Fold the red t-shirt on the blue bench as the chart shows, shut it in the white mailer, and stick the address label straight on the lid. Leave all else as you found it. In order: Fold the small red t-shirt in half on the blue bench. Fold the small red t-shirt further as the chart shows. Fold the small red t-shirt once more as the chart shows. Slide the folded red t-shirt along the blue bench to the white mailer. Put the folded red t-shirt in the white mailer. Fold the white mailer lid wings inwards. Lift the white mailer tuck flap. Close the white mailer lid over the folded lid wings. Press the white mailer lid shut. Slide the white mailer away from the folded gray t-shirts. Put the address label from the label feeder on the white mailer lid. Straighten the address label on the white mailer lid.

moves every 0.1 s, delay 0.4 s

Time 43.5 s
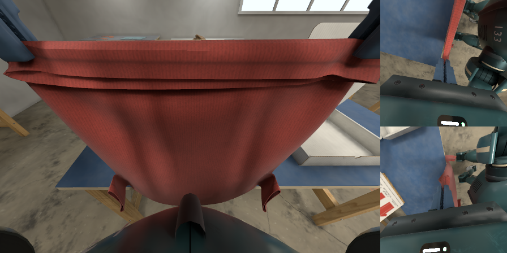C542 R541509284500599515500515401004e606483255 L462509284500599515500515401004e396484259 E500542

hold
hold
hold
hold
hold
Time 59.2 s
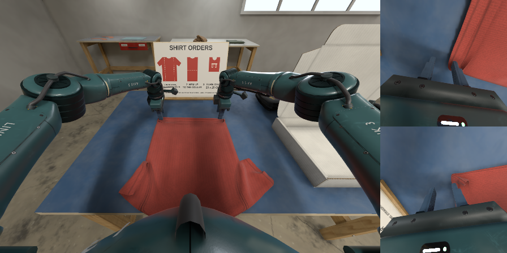C542 R541604387501598519499519402039e571534311 L462603388500598519500519402040e430535311 E500542

R500498509507500500500 L500498509508500500500
R500498509508500500500 L500498509508500500500
R500498509508500500500 L500498509508500500500
R500497508507500500500 L500498508507500500500
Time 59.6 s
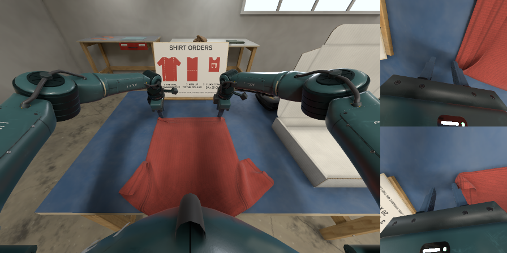C542 R541603391501595530499530405039e574533310 L462602392500595530499530405040e428534311 E500542

R500497507506500500500 L500498507506500500500
R500498506505500501500 L500498506505500500500
R500499505504500500500 L500498505504500499500
L500499503
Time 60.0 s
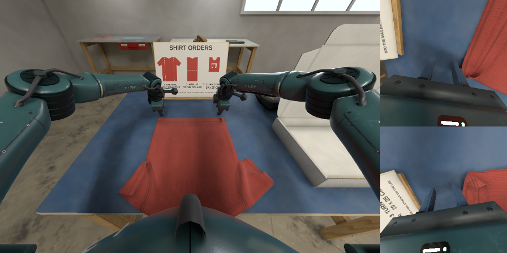C542 R541602395501592540499540408039e575532309 L462602396500591541499541409040e426533311 E500542

R499500501501500500500
hold
hold
R501493498 L499494499
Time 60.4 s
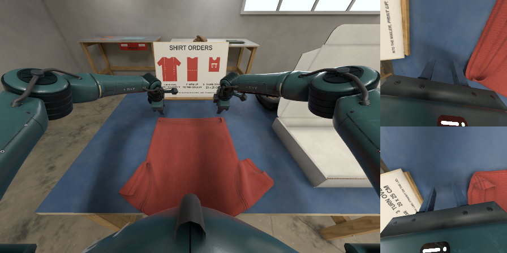C542 R541601397501589546499546411039e576531309 L462601398501588547500547412040e426532310 E500542

R502486496499500500500 L498488497499500501500
R503481493 L497483494
R503483490499500500500 L498484490499500500500
R502490485498500500500 L498490484498500500500
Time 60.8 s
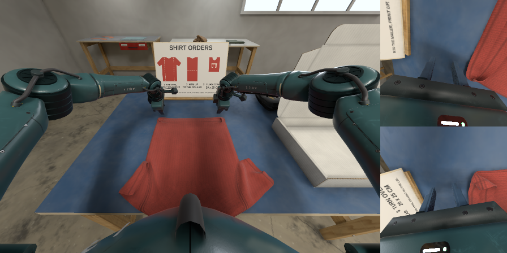C542 R541601397500588547499547412039e576531309 L462601398501588547500547412040e426532310 E500542

R501496479497500500500 L499496479497500500500
R500500473497500500500e513485492 L499500473497500500500e486486493
R500501469497500500500 L499501469497500500500
R499502469497500500500 L500501469497500500500
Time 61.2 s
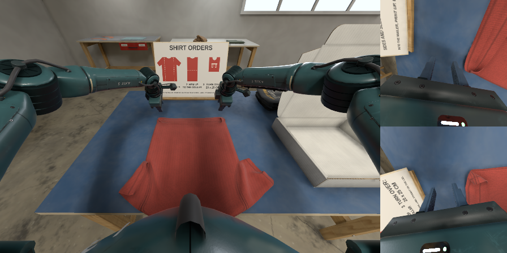C542 R542594394500589546499546411039e579526307 L461594395500589546500546411040e423528309 E500542

R500504473 L500504472
R501510479 L500511478
R500516484499500500500 L499516484499500500500
R499517491 L500517491
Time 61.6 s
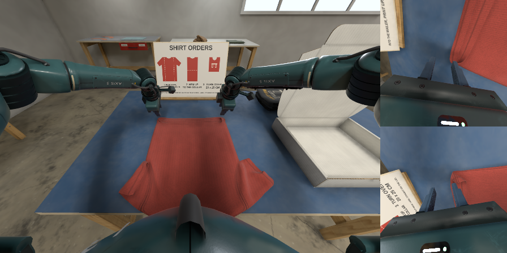C542 R542594382500591542499542409039e586520304 L461594383500591542499542409040e416522306 E500542

R500514496 L500514496
R500508498e502507501 L500508499
hold
hold
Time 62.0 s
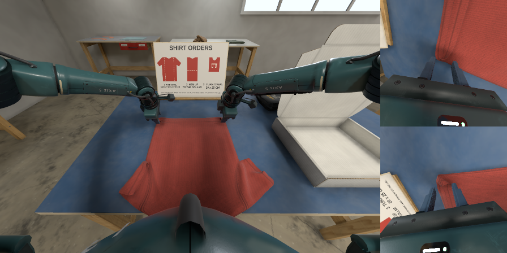C542 R542599374500591541499541409039e590519302 L461599374500591541499541409040e412521303 E500542

hold
hold
R500501501
L500501500
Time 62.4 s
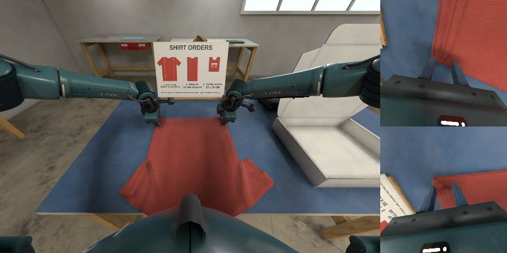C542 R542601373501591540499540409039e590521302 L461601374500591541499541409040e412523304 E500542

R500501500
L500501500
R500501500 L500501500
hold
R500501500 L500501500
R500501500 L500501500
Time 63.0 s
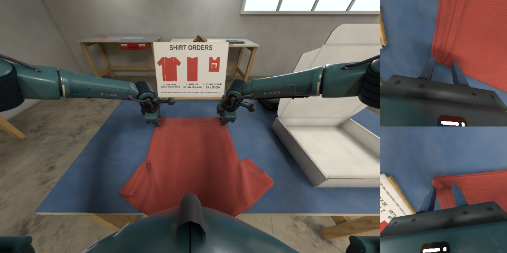C542 R542602373501591540499540409039e590521302 L461602374500591541499541409040e412523304 E500542

L500501500
R500501500 L500501500
hold
hold
hold
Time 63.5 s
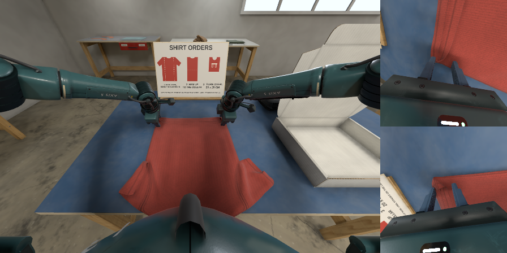C542 R542602373501591540499540409039e590521302 L461602374500591541499541409040e412523304 E500542

L500501500
R500501500 L500502500
R500502500 L500502500
R500500500 L500500500
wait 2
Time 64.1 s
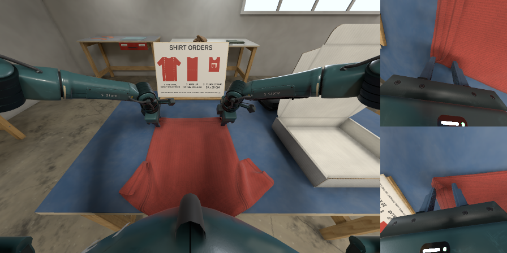C542 R542602373501591540499540409039e590522302 L461603374500591541499541409040e412523304 E500542

hold
hold
hold
hold
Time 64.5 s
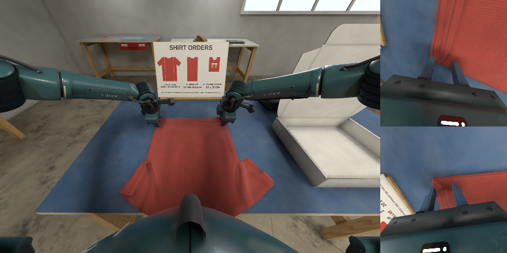C542 R542602373501591540499540409039e590522302 L461603374500591541499541409040e412523304 E500542

R500501500
R500502500
R500502500
R500502500
R500502500
R500503500
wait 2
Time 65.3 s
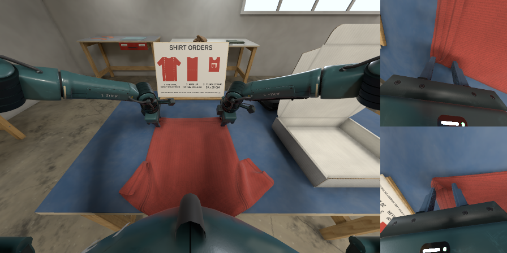C542 R542603373501591540499540409039e590522302 L461603374500591541499541409040e412523304 E500542

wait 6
R500499502 L500499501
R499499503 L500499502
R499499504501499500500 L500499504
R500499505 L500500505
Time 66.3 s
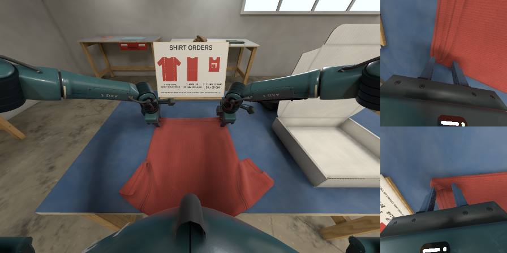C542 R542604373501591540499540409039e590522303 L461603374500591541499541409040e412523304 E500542

R500500507 L501500506
R499500507 L501500507
R500500508 L500499508
R501500508 L500499508
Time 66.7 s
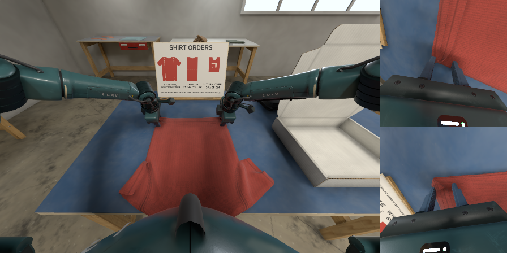C542 R542603374500591541500541409039e590522303 L461602375500591541500541409040e412523304 E500542

R500500508 L500500508
R500500508 L500501508
R500500507 L500500508
R500500507 L500500508
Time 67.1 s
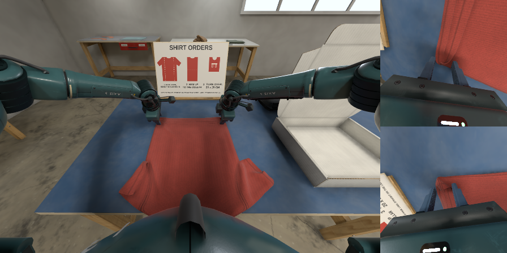C542 R542603378500591541500541409039e588524304 L461602378500591541499541409040e414524305 E500542

R500500508 L500500508
R500500508 L500500508
R500500508 L501500508
R500500508 L501500507
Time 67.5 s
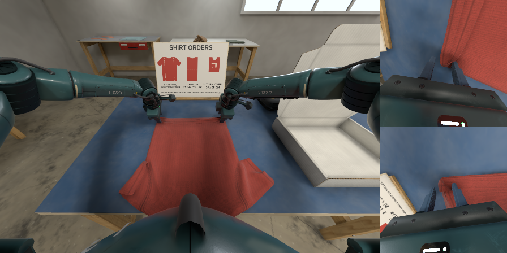C542 R542603381500591541500541409039e587525305 L461602381500591541499541409040e415526306 E500542

R500500508 L500500508
R500500507 L500500508
R500500507 L500500508
R500500508 L500500508
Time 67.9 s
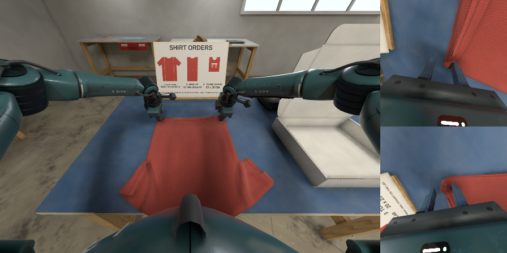C542 R542603384500591541500541409039e585527306 L461602385500591541499541409040e417527307 E500542

R500500508 L500500507
R500500508 L500500507
R500500508 L500500508
R500501508 L500500508
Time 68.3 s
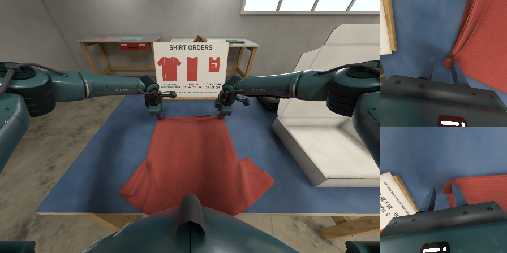C542 R542603387500591541500541409039e583528307 L461602388500591541499541409040e419529308 E500542

R500500508 L500500508
R500500507 L500500508
R500500507 L500501508
R500500508 L500500508
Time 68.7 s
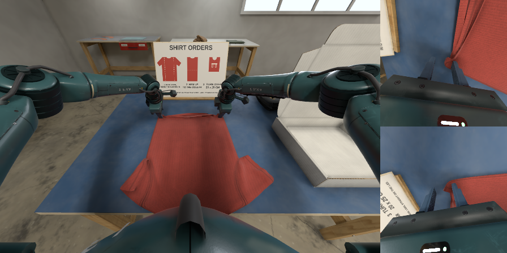C542 R542603391500591541500541409039e581530308 L461602391500591541499541409040e422531309 E500542

R500500508 L500500508
R500500508 L500500507
R500500508 L501501507
R500500508 L500500508
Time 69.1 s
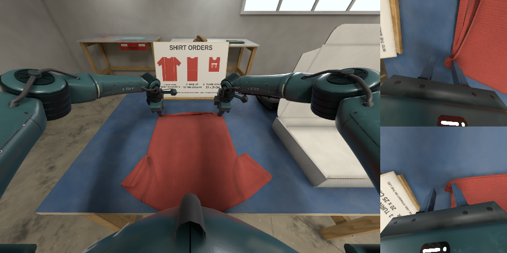C542 R542603394500591541500541409039e578532309 L461602395500591540499540409040e425532310 E500542

R500500508 L500500508
R500500508 L500500508
R499501507 L501500507
R500500506 L500500507
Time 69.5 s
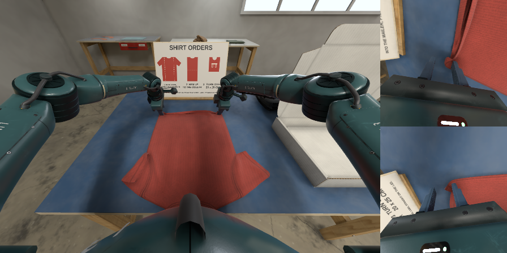C542 R542603397500591541500541409039e575534310 L461602398500591540499540409040e428534311 E500542

R500500505 L500501505
R500500504 L500501504
hold
hold
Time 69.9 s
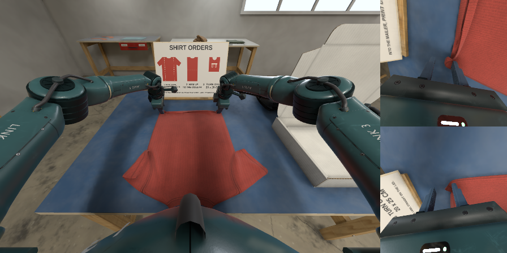C542 R542604401500591541500541409039e571536311 L461602401500591540499540409040e431537312 E500542

hold
hold
hold
R500491501 L500490501
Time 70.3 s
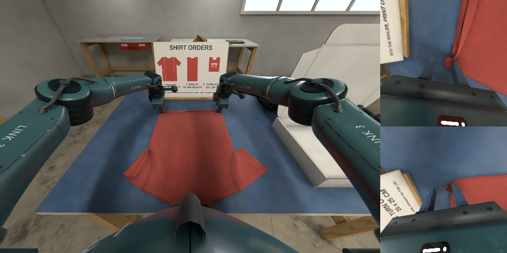C542 R542603402500591541500541409039e569538311 L461602402500591540499540409040e434538312 E500542

R500481502 L500480502
R500475502 L500475502500501500500
R499475500499498500500 L500477501500503501500
R496480494498493499500 L500482500501506503500
R492485488497489498497 L499488498501510504497
R487490481497488498500 L498491497501512505500
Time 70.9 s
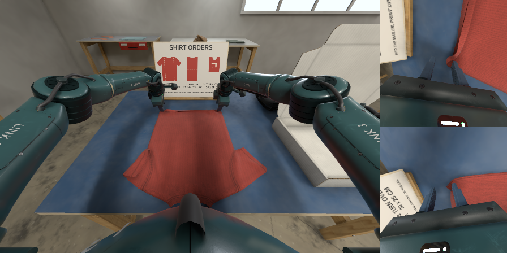C542 R542600402500591541500541409039e569536311 L461598403500591541499541409040e434536312 E500542

R482491475496488498500 L498492496501512506500
R479492468496487498500 L498493495502512506500
R475492463497487498500e513480493 L497494495502512506500
R472493459497488498500 L497495495501512505500
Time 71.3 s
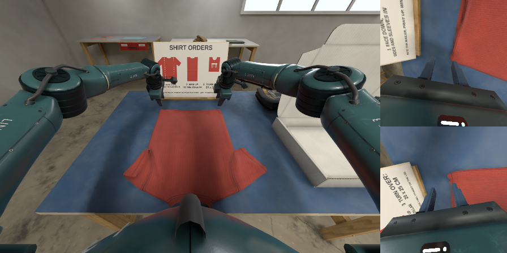C542 R540591400498592539509539408038e571531310 L461590403500591542490541410037e432532312 E500542

R470495456496488497500 L497495494501512505497
R468496455496487497500 L498497494501512506497
R466497455496487498497 L498497495501512506500
R466498456496487498500 L498497496501512505500
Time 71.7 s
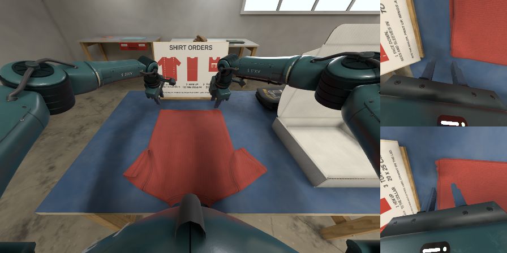C542 R531587387494594534527534410036e577524308 L460587401500590544470542414037e427529310 E500542

R468498458496487498500 L498498496501511505500e494494497
R469499462496487498500 L499499497501512506500
R470499466497487498500 L500499499502512506500
R471501469497487499500e486495501 L500500500502512507500
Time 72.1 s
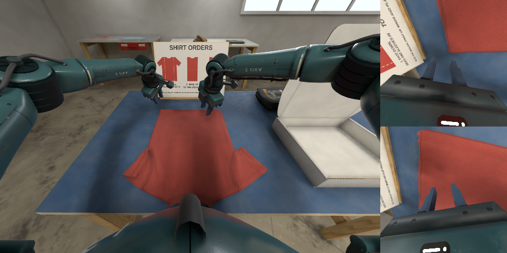C542 R517585368492596528545529415033e579517306 L459585398500589545451539422034e423527309 E500542

R472501471498487500497 L500501500501513507497
R472502472499487500497 L501502500501514508500
R471503473499487501500 L500502501501514508500
R470504473498487501500 L500503501501514508500
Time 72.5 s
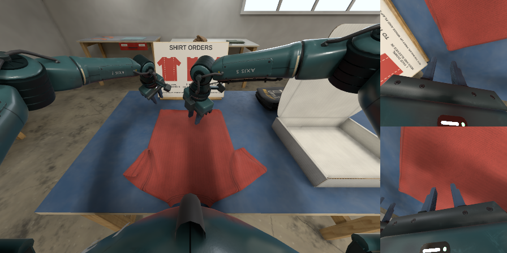C542 R504584351490597521561523424033e574515306 L459585397501588547435536433034e421525308 E500542

R470505474498487500500 L500503501501513507500
R471505475499487500500 L501505500501513507500
R470506475499487500500 L501505500501514508500
R470507476499487500500 L501506501502514508500
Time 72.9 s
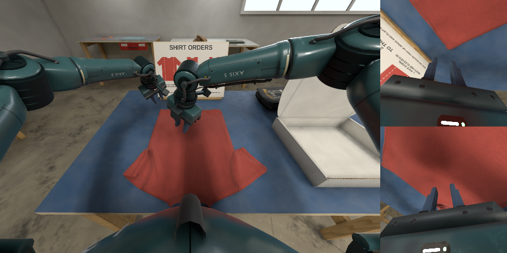C542 R491585339486598517575522437030e568514306 L459585397500588548419529448031e421525308 E500542

R469508476499487501500 L502506502502513508500
R469508477499487501500 L502508501501513508500
R470509478499487500500e473508500 L502508501501513507497
R471510480499488500500e475508499 L502508502501513507500
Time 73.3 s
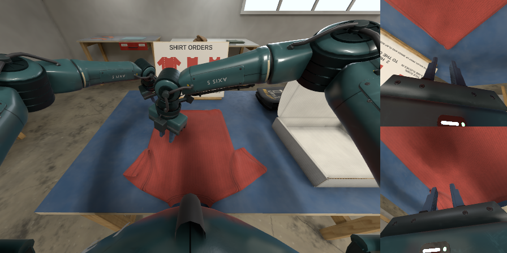C542 R479587328483598512586520453030e559515308 L459587398500587549408519467031e421526308 E500542

R473509482499489501500e476508498 L501507502501511506500
R479507487499491501500 L502506502501509505500
R485505491500494500500 L502504501501507504500
R492503494500497500500 L501502501
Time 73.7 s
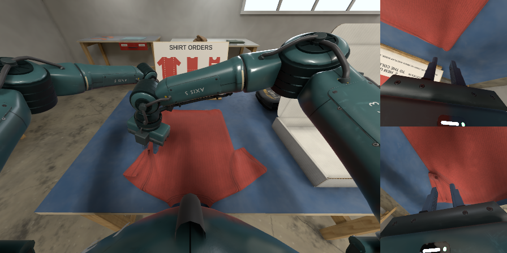C542 R465591318481598507593520470030e548519308 L460590398500586551401509486029e421527308 E500542

R497501498 L500501500
hold
hold
R500502498 L501502501
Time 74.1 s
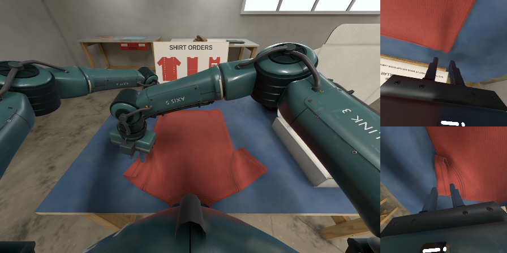C542 R456594312480598504596520483030e540522307 L460593399501585553400501500028e422529309 E500542

R500505497 L502505502
R500507496500501500500 L502508503
R500508496500502500500 L501510503
R500510496 L501512502
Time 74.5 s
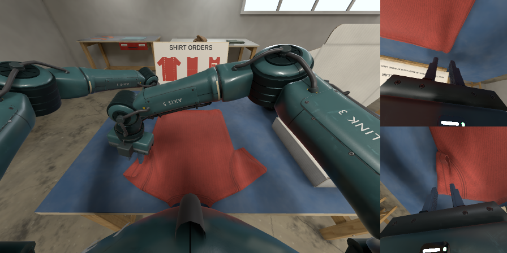C542 R455594312480598503596520483030e539522307 L460593399501585553400500501028e422529309 E500542

R501512498500501500500 L501512501
R500512499 L501511501
R500511500 L501510500
R500509500 L500508499
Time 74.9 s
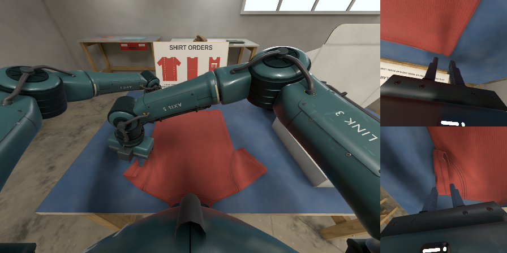C542 R455598310480598504596520482030e538523307 L461597400501585552400500501028e423531310 E500542

R500507500 L500506500
R500504500
hold
hold
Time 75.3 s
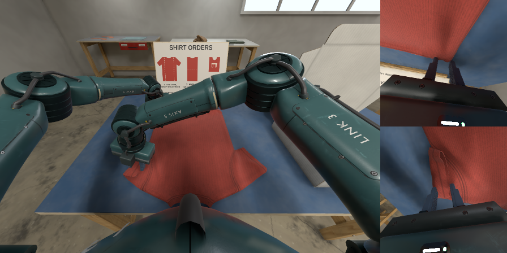C542 R455603310480598504596520481030e538525308 L461601400500585553400500501028e424534310 E500542

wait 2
R500501500
R500502500
R500502500
R500502500
R500502500
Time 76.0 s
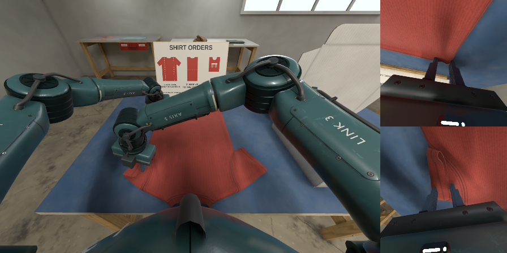C542 R455604310480598504596520481030e537527308 L461602400501585553400500501028e425535310 E500542

R500502500
R500502500
R500503500
R500503500
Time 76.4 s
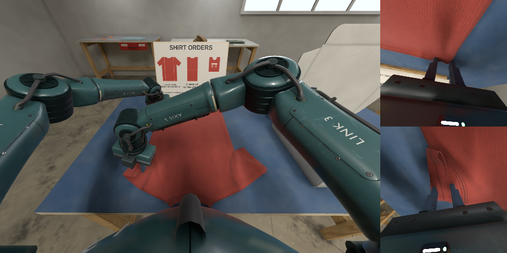C542 R455605310480598504596520481030e537527308 L461602400501585553400500501028e425535310 E500542

R500500500
hold
hold
hold
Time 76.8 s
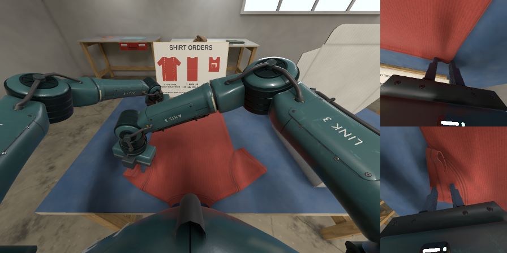C542 R455605310480598504596521481030e537527308 L461602400501585553400500501028e424535310 E500542

hold
hold
L501501499
L501502498
L502503498
L502502498
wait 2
L499501500
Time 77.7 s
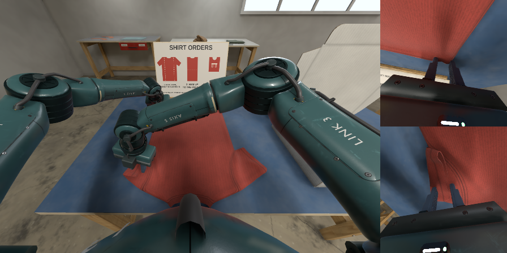C542 R455605310480598504596520481030e537527308 L462603400501585553400500501028e424535310 E500542

hold
hold
L500500500
hold
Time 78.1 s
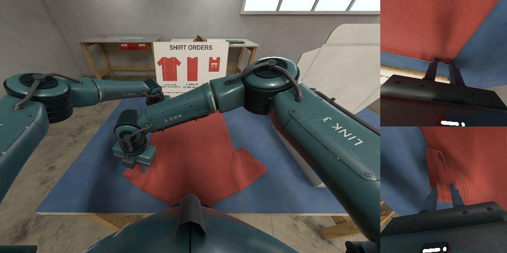C542 R455605310480598504596520481030e537527308 L462603399501585553400500501028e424534310 E500542

L500502500
L500503500
L500503500
L500503500
L500504500
L501504500500500500495
hold
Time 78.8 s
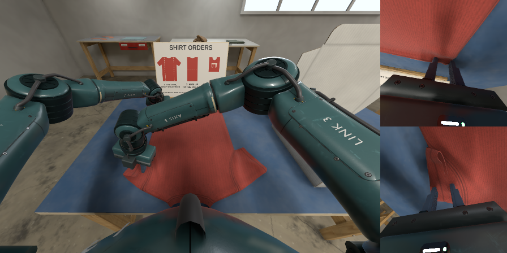C542 R455605310480598504596520481030e537527308 L462604399501585553400500501028e424535310 E500542

L501504500500500500493
L502504500
L502504499499500501493
L502504499
L501504500500500500496
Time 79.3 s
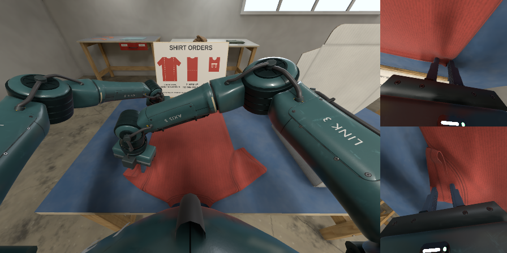C542 R455605310480598504596520481030e537527308 L463604400501585553400500501023e424535310 E500542

L502504500
L502504500499500500497
hold
hold
